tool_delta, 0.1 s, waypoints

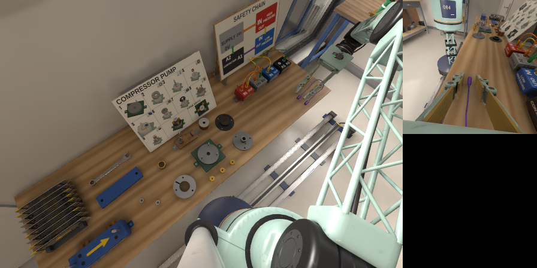R 552 807 600, -58 61 -53, -68 0 74, 37. Base. Camera 840, 0 92 40, 100 0 0

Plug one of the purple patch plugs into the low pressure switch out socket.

R496500502501498500491 B501500500
